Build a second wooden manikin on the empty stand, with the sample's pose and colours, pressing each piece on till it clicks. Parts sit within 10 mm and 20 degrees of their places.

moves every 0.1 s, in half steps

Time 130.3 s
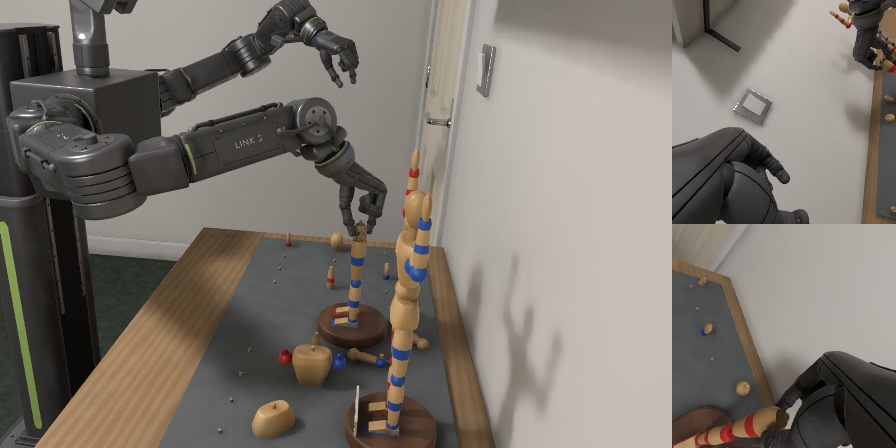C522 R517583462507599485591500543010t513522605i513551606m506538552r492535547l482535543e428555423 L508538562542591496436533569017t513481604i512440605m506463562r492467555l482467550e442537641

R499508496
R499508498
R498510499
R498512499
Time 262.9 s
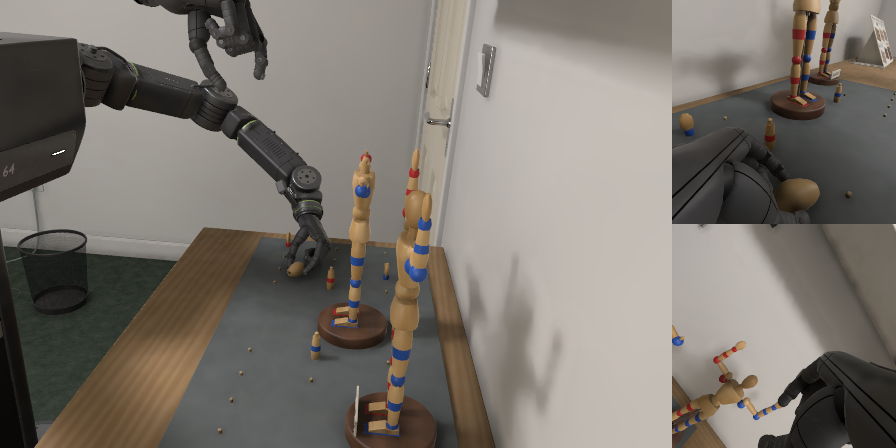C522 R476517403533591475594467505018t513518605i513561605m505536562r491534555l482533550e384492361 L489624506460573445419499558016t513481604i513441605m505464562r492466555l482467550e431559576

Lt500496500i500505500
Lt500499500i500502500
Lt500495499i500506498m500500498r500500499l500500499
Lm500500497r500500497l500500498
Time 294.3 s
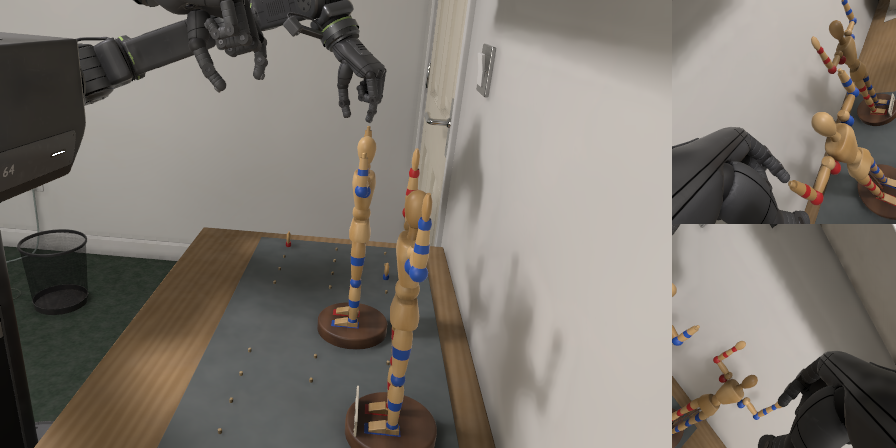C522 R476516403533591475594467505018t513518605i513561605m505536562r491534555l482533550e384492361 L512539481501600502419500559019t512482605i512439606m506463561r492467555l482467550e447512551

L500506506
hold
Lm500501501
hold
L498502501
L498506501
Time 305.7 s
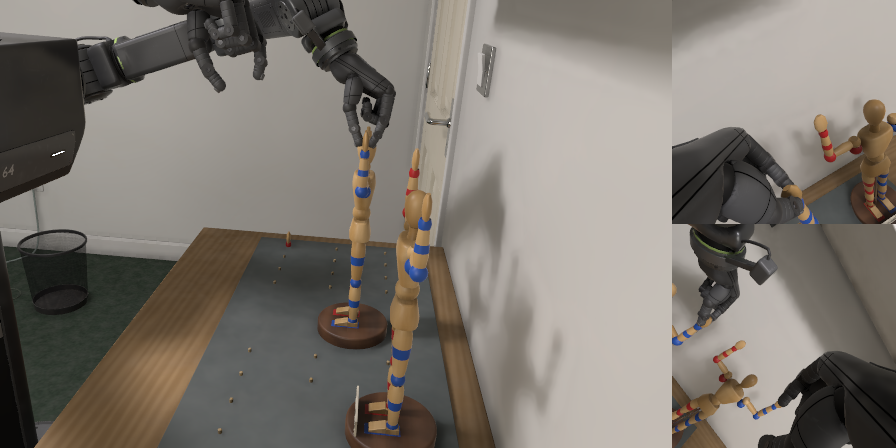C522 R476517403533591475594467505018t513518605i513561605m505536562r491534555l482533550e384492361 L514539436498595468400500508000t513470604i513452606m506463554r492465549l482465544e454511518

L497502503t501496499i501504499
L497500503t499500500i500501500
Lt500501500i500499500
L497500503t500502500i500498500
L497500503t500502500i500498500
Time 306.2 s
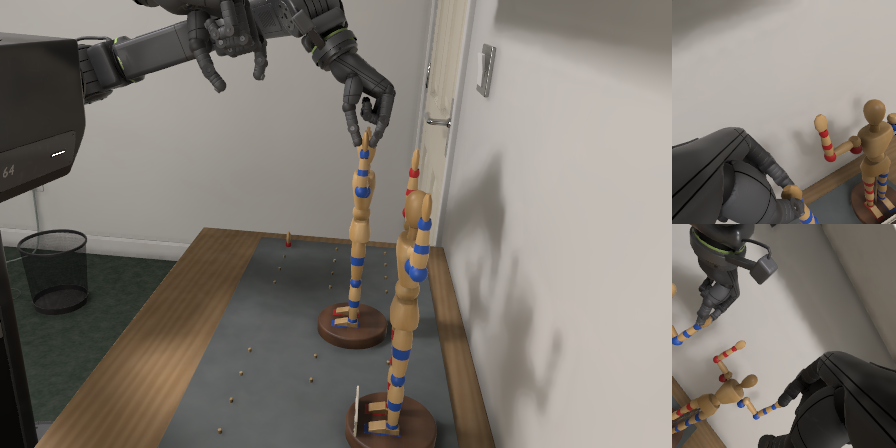C522 R476517403533591475594467505018t513518605i513561605m505536562r491534555l482533550e384492361 L514539437497595468400500508002t513472605i513451606m506463554r492465549l482465544e454511518

L497494503t500503500i499497500
L497476503t500508500i499491500m500501502r500500502l500500501
L495458503500502500500t500509500i499490500m500501504l500500503
L491460504504510499500m500500504r500501505l500502504
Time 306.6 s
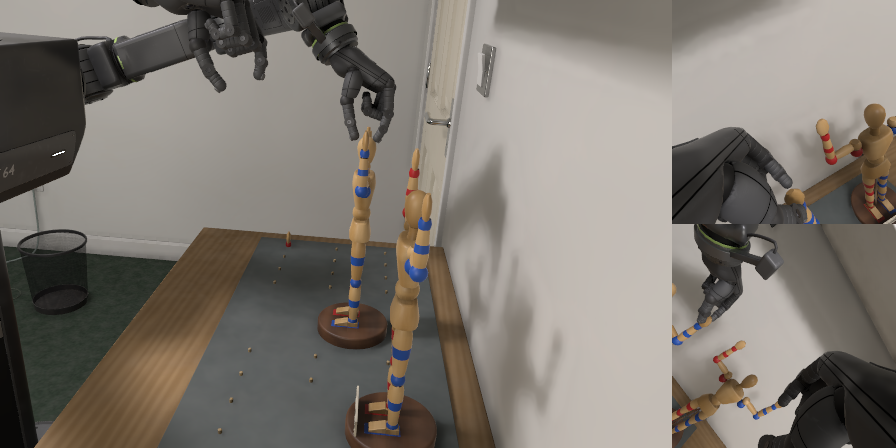C522 R476517403533591475594467505018t513518605i513561605m505536562r491534555l482533550e384492361 L514536437497595468400500508012t513478605i513444606m506463556r492465550l482465545e453510518

L484474504511520497500m500500504l500501502
L480488505516528496500m499499503r500501504l500500501
L477496506518532495500l500500501
L477498506518532495500m500500502
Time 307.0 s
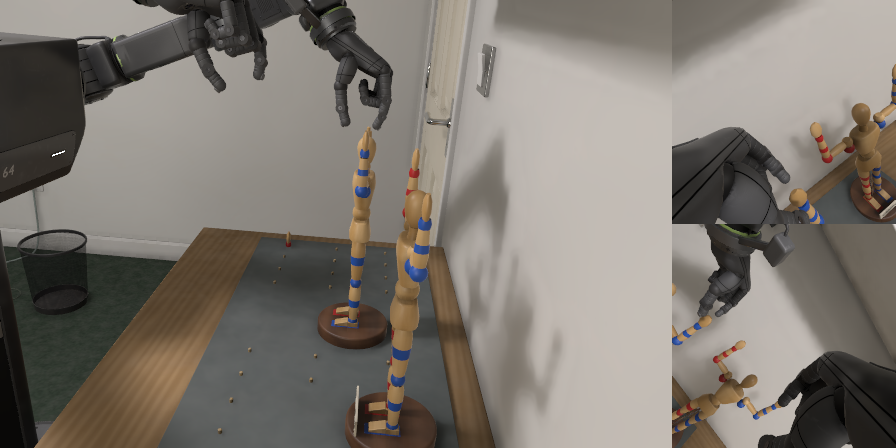C522 R476517403533591475594467505018t513518605i513561605m505536562r491534555l482533550e384492361 L512533437496596473402501518018t513482605i512440606m505463560r492466554l482466547e453509518

L477498506518532497500r500500501
L482498505513524498500l501501502
Lm500500501
hold
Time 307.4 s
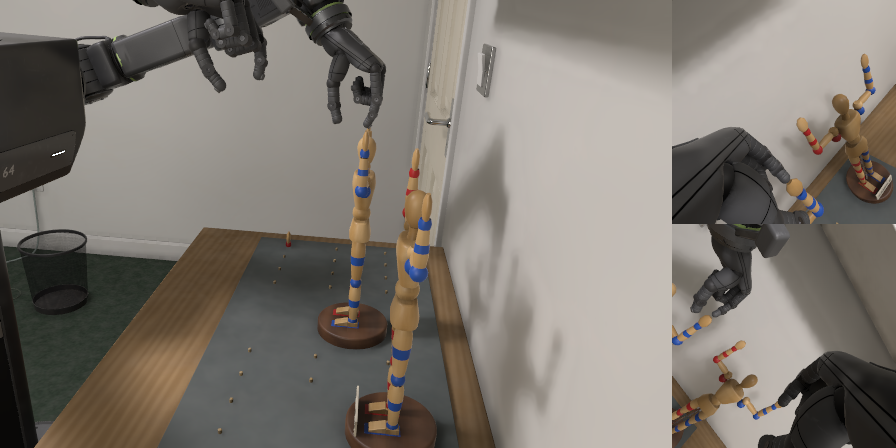C522 R476517403533591475594467505018t513518605i513561605m505536562r491534555l482533550e384492361 L509533438494598483406500534018t513482605i512439606m506463562r492466555l482467549e453509518

hold
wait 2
L498506501
L498512501
L499520498
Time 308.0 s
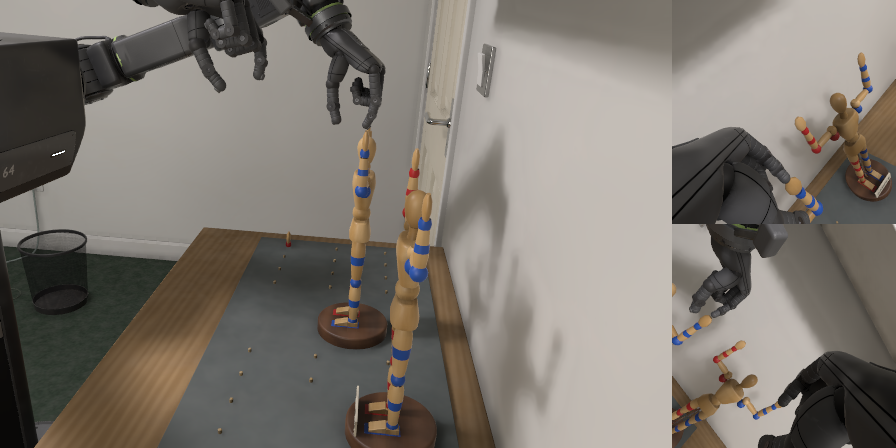C522 R476517403533591475594467505018t513518605i513561605m505536562r491534555l482533550e384492361 L509533438494598484406500535018t513482605i512439606m505463562r492466556l482467550e453509518

L499524496e502502494
L500526494
L500528494
Li500499500
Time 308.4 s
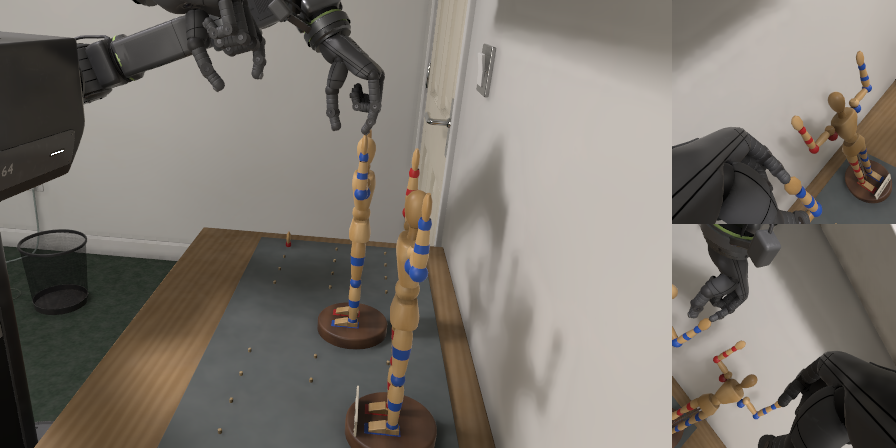C522 R476516403533591475594467505018t513518605i513561605m505536562r491534555l482533550e384491361 L509535437495598483406501535017t513482605i513440605m505463562r492466556l482467550e453509518

L501524498
Li500498500
Li499497500
hold
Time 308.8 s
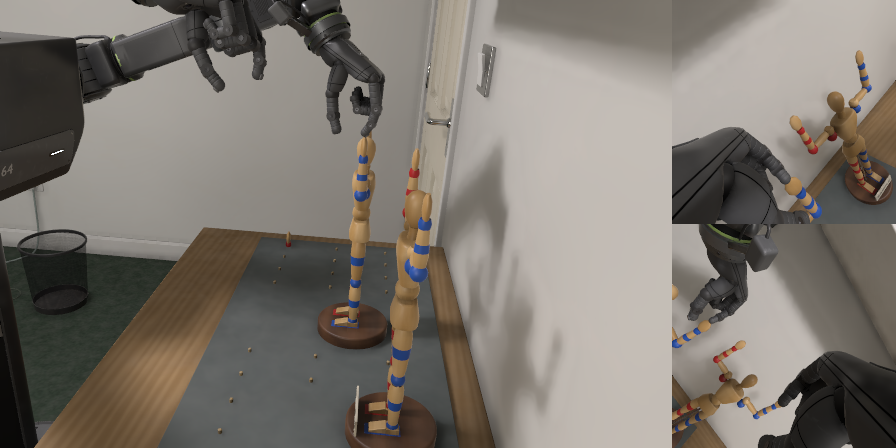C522 R476517403533591475594467505018t513518605i513561605m505536562r491534555l482533550e384492361 L509536437495598483406502535017t513482605i513441604m505463562r492466556l482467550e453509518

Li499496501
hold
Li499495502
L499514504t500499500i499498502
L498502508t500494499i500502500
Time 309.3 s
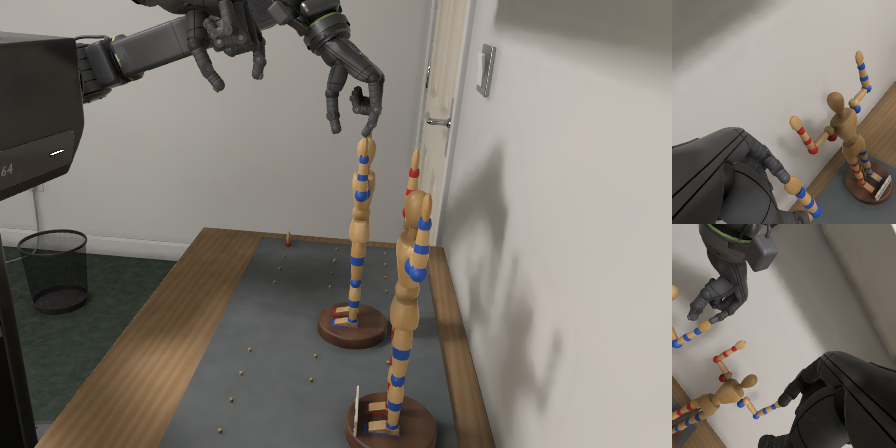C522 R476516403533591475594467505018t513518605i513561605m505536562r491534555l482533550e384492361 L509536437495598483406502535017t513481605i513441605m505463562r492466556l482467550e453509518

L498488514t500499500i500499501
L496480513
L494478513
L483484528499498502500
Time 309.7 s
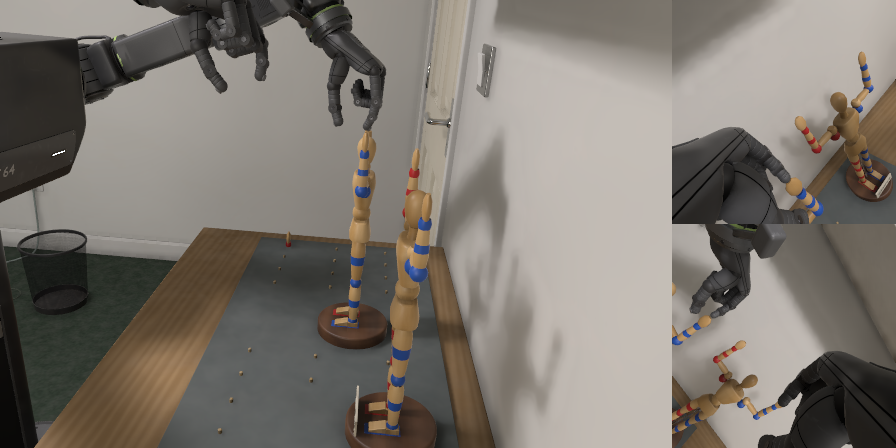C522 R477517403533591475594467505018t513518605i513561605m505536562r491534555l482533550e384492361 L509533438494598484406500535017t512480605i513439606m505463562r492466556l482467550e453508518

L475496551500494500500t500501500
L467522578500492500500i500501499
L464546596500490500500e490506605
L463568606500490500500
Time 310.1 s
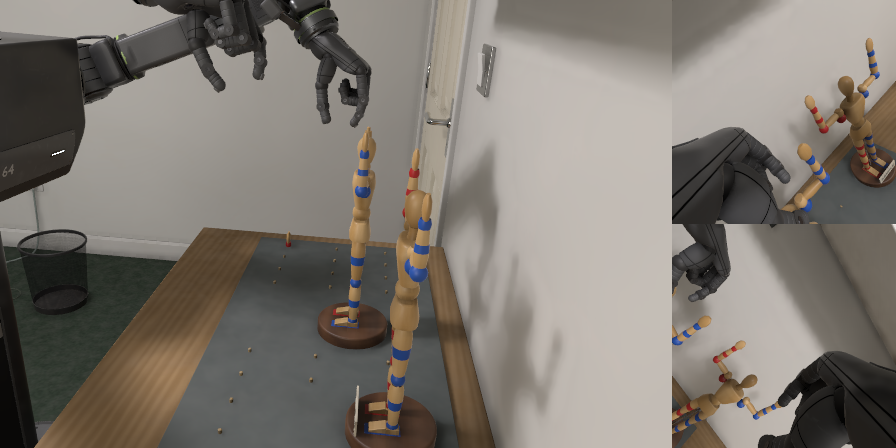C522 R476516403533591475594467505018t513518605i513561605m505536562r491534555l482533550e384492361 L505535447495598483405501531017t512481605i513440605m505463562r492466556l482467550e452508530

L464582608501492502500
L464592608501492502500
L467598607501492502500
L467600605499492502500
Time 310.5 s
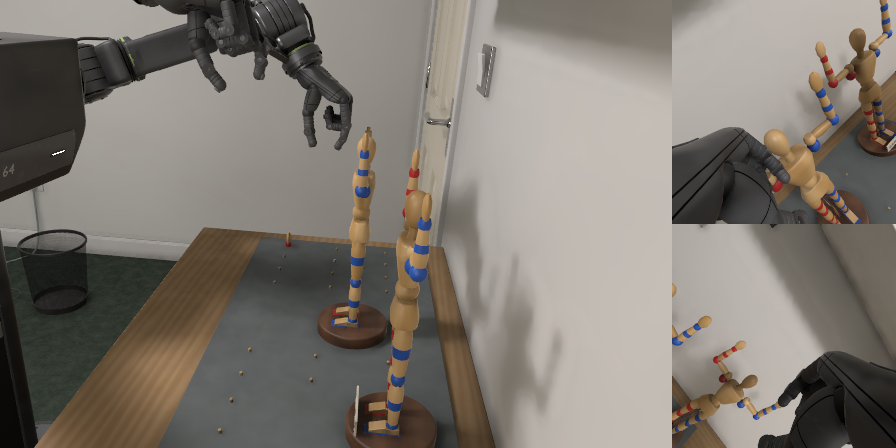C522 R476517403533591475594467505018t513518605i513561605m505536562r491534555l482533550e384492361 L499550466496598483403501526017t512481605i513440605m505463562r492466556l482467550e449514548

L470602604499492502500
L470602604e461548591
L470600604502494501500
L468600603502494501500
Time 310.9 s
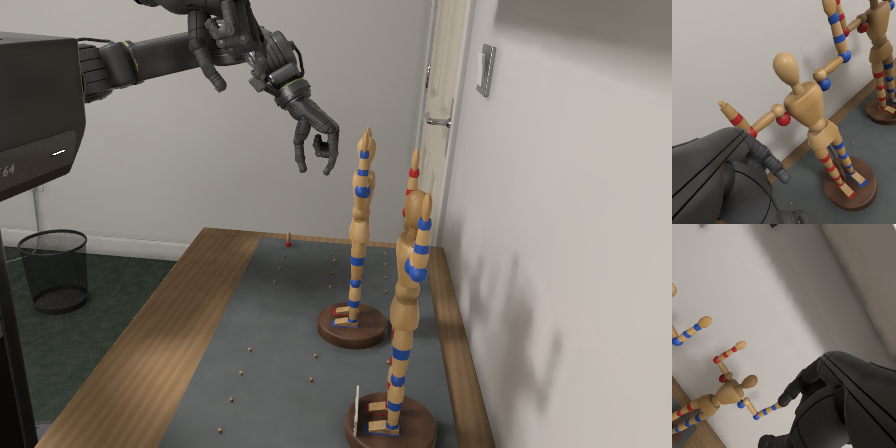C522 R476517403533591475594467505018t513518605i513561605m505536562r491534555l482533550e384491361 L495565482497598483403501522017t512481605i513440605m505463562r492466556l482467550e444522563

L468598603502492501500
L465596604499492502500
L467594605499492502500
L467594607500492500500
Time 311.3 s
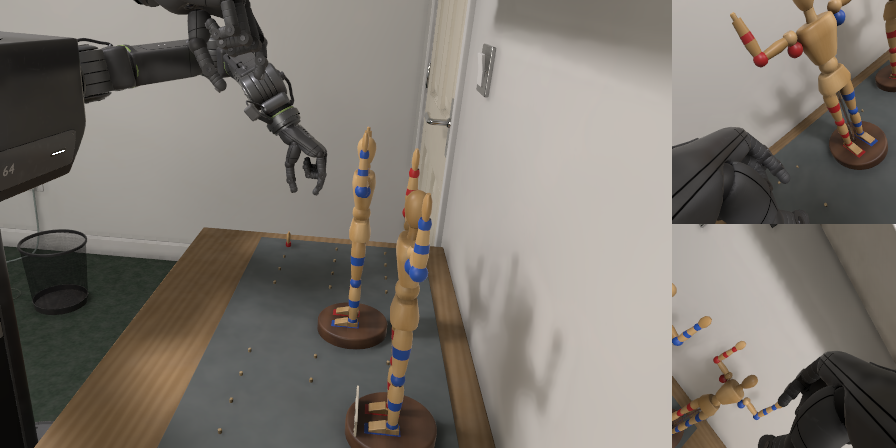C522 R476517403533591475594467505018t513518605i513561605m505536562r491534555l482533550e384491361 L491580499497598482402500518017t512481605i513440605m505463562r492466556l482467550e434530576

L467592607502492501500
L467592607502492501500
L467590607502492501500
L469592608500492500500
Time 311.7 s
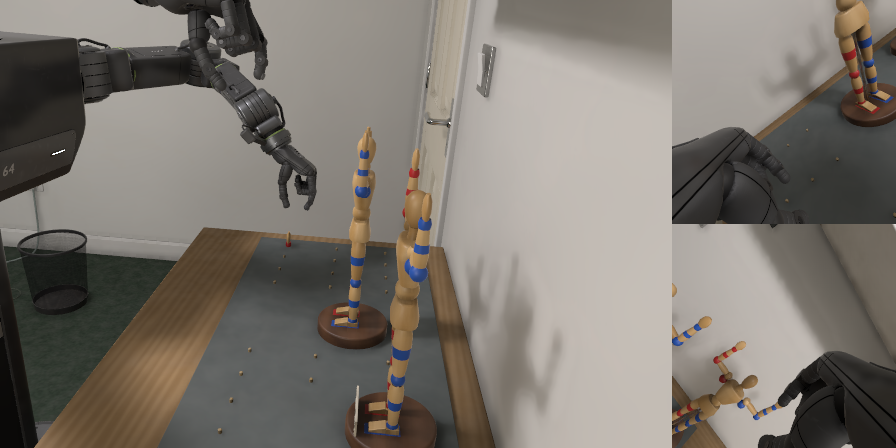C522 R476516403533591475594467505018t513518605i513561605m505536562r491534555l482533550e384491361 L486595516498598483401500514017t512481605i513440605m505463562r492466556l482467550e422537586

L471592608500492500500
L474592605500490500500
L477592602
L481584588500492500500
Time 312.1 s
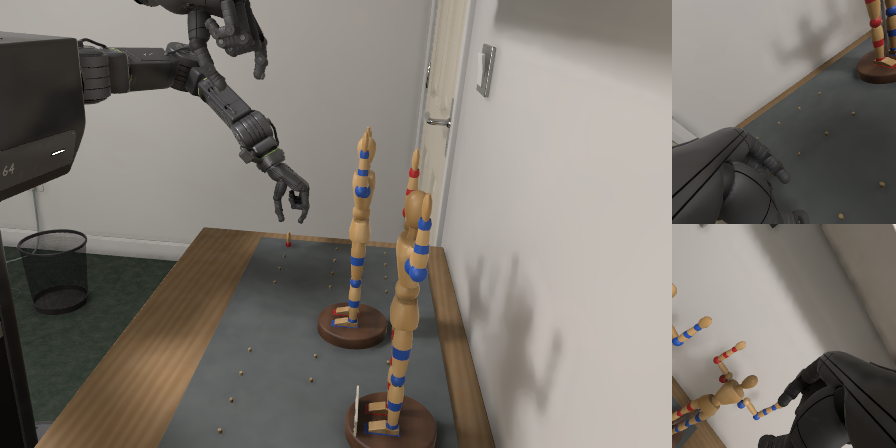C522 R476516403533591475594467505018t513518605i513561605m505536562r491534555l482533550e384491361 L482609532499598482400500510017t512481605i513440605m505463562r492466556l482467550e410541592

L485574573502494501500
L490550547
L493528525
L497510510500498500500
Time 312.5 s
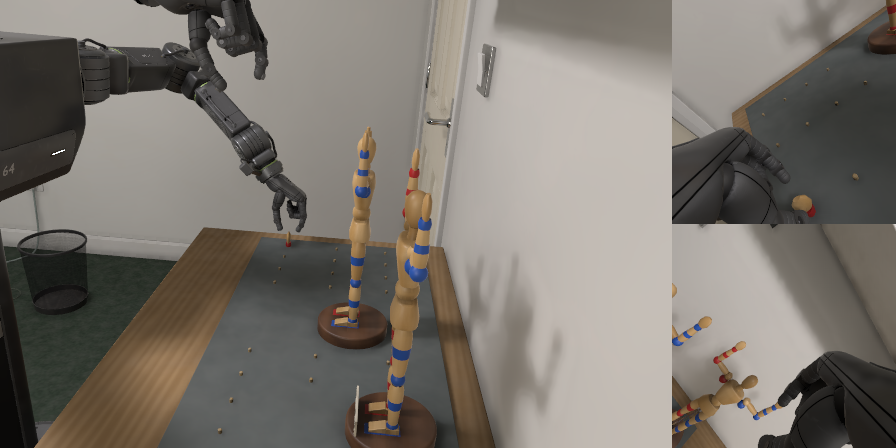C522 R476517403533591475594467505018t513518605i513561605m505536562r491534555l482533550e384491361 L481617540499598483400500507017t512481605i513440605m505463562r492466556l482467550e406542593

L498504501
hold
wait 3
L497500497
L497500495
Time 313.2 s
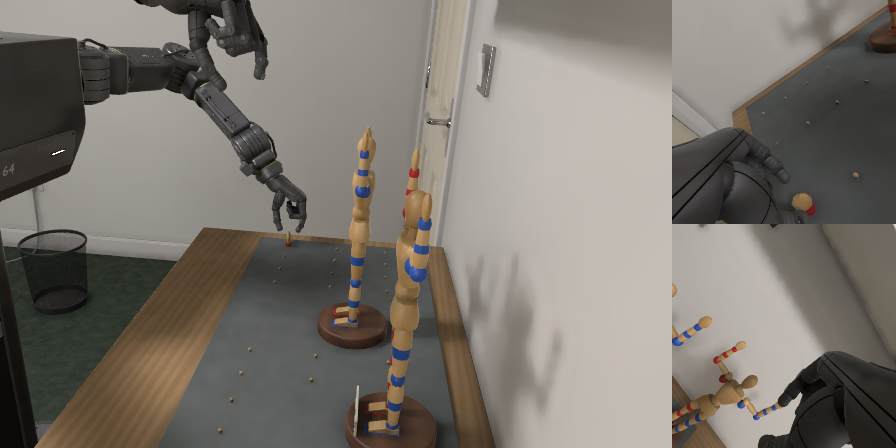C522 R476517403533591475594467505018t513518605i513561605m505536562r491534555l482533550e384491361 L481617540499598482400500507017t512481605i513440605m505463562r492466556l482467550e406542593

hold
hold
L499500498
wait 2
L499514498t500495500i500504500
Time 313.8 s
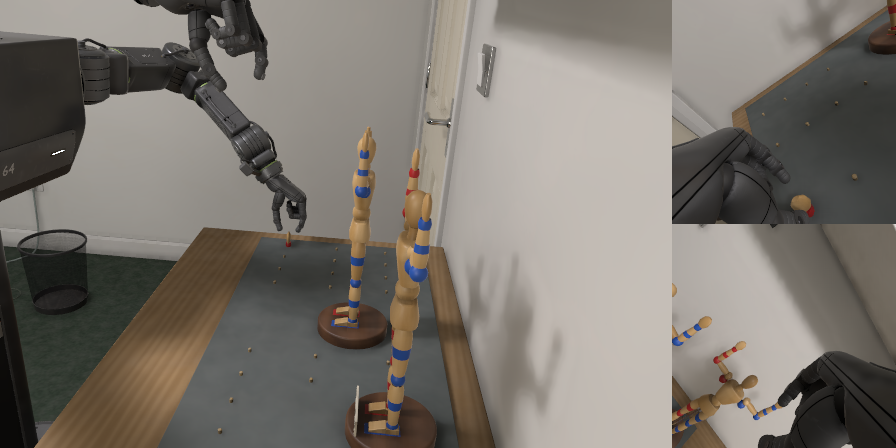C522 R476517403533591475594467505018t513518605i513561605m505536562r491534555l482533550e384491361 L481616540499598482400500507017t512481605i513440605m505463562r492466556l482467550e406542593

L499526498
L499532498t500495500
L498528499t500495500i500504500
L498518499t500496500i500504500
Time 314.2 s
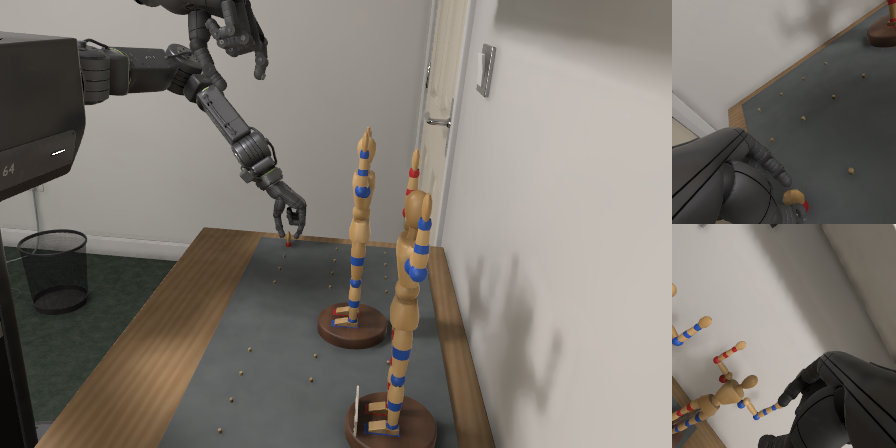C522 R476517403533591475594467505018t513518605i513561605m505536562r491534555l482533550e384491361 L481621540499598482400500507008t513475605i513445605m505463562r492466556l482467550e408542593

Lt500496500i500504500
Lt500495500i500504500
Lt500495500i500504500
Lt500495500i500504500
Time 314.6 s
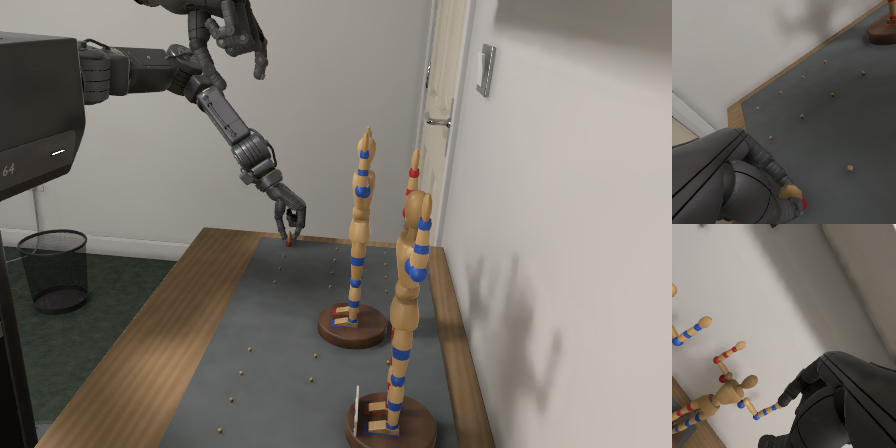C522 R476516403533591475594467505018t513518605i513561605m505536562r491534555l482533550e384491361 L481621540499598482400500507002t513470605i513449605m505463562r492466556l482467550e409542592

Lt500495500i501504500
Lt500497499i500502499
Lt501493497i501507497m500500498r500500498l500499499
Lt501493497m500500497l500500498
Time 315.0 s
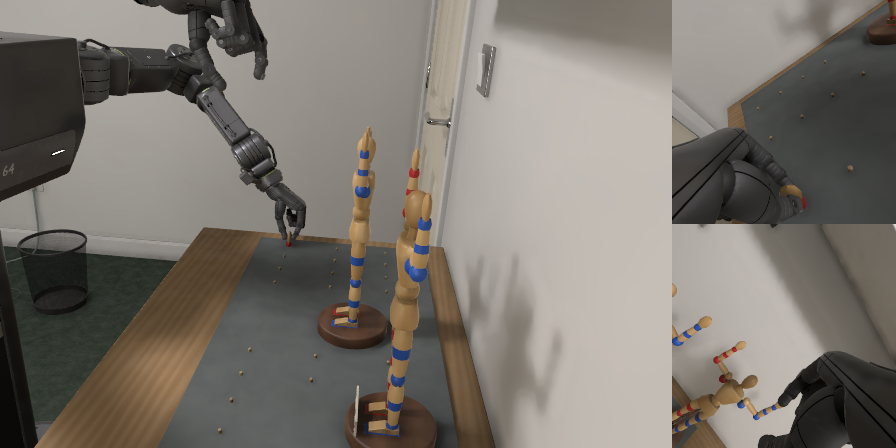C522 R476517403533591475594467505018t513518605i513561605m505536562r491534555l482533550e384491361 L481621540499598482400500507000t513469605i513451605m505463561r492466555l482467549e409542592

Lt501492497i501508498r500500497
Lm500500497l500500498
L498496499m500500497r500500498l501500498
L498490499r500500498
